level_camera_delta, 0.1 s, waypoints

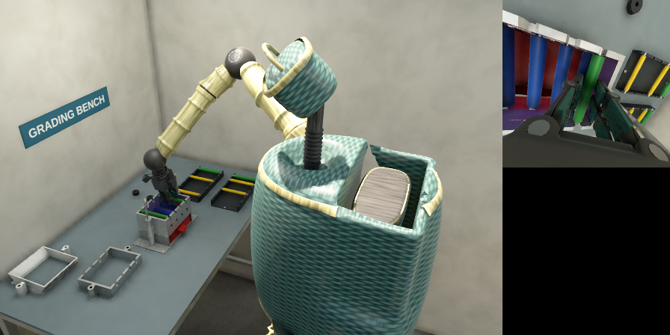R -346 962 1428, 11 95 28, 36 -30 88, 22. Base. Camera 1084, 0 50 87, 100 1 0

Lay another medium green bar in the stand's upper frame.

R500499500500502500500 B500500500
